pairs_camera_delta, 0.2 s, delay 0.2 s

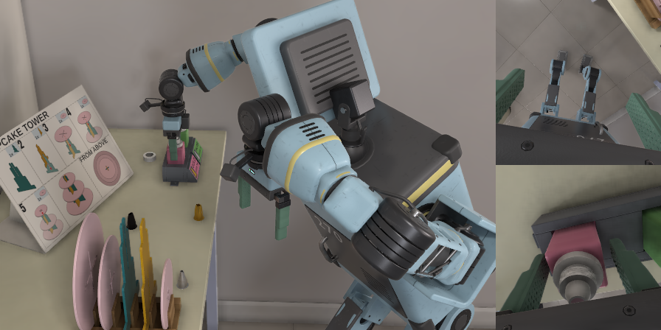R -212 -44 2056, 0 86 51, 4 -51 86, 66. L 27 96 1309, -1 86 51, -54 -43 72, 110. Base. Camera 1096, 0 -86 -51

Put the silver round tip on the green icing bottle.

R: position x=+0 y=-34 z=-20 rotation rx=+0.0 ry=-0.3 rz=-0.1 | L: position x=+0 y=+0 z=+0
